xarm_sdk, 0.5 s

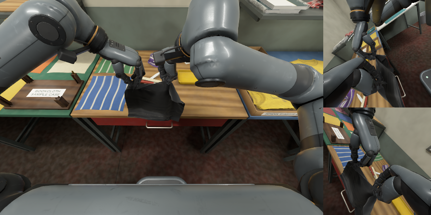R 424 -20 1030, -2 0 -100, 92 40 -2, 0, tips 17 43 121, 24 56 124, 6 56 123, -13 52 121. L 425 97 1020, -1 0 -100, -24 97 0, 0, tips 17 -43 122, 24 -57 125, 6 -56 124, -13 -52 121. Base. Head 0 55. Camera 122 0 1306, 57 0 -82, 0 -100 0
right.set_servo_cartesian([424.4, -19.7, 1029.8, -178.8, -0.6, 113.7])
right.set_gripper_position(0)
right.move_thumb(16.9, 43.5, 121.4)
right.move_index(24.3, 56.0, 123.9)
right.move_middle(5.6, 56.0, 123.4)
right.move_ring(-13.0, 52.4, 120.8)
left.set_servo_cartesian([424.6, 96.7, 1019.8, 179.9, -0.7, -166.2])
left.set_gripper_position(0)
left.move_thumb(17.3, -42.9, 121.6)
left.move_index(24.4, -56.7, 124.8)
left.move_middle(5.6, -55.5, 123.6)
left.move_ring(-13.0, -51.5, 121.0)
base.move(0.0, 0.0, 0.0)
head.move(-0.1, 55.0)

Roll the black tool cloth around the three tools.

right.set_servo_cartesian([427.1, -19.7, 982.3, -176.6, -1.9, 115.4])
right.move_thumb(18.3, 49.3, 119.3)
right.move_index(24.4, 50.7, 122.0)
right.move_middle(5.6, 54.7, 122.7)
right.move_ring(-13.2, 52.3, 120.9)
left.set_servo_cartesian([427.5, 96.8, 968.5, 179.2, -3.6, -166.1])
left.set_gripper_position(2)
left.move_thumb(19.2, -55.1, 116.7)
left.move_index(23.3, -45.4, 120.5)
left.move_middle(5.6, -51.9, 121.9)
left.move_ring(-13.1, -51.4, 121.0)
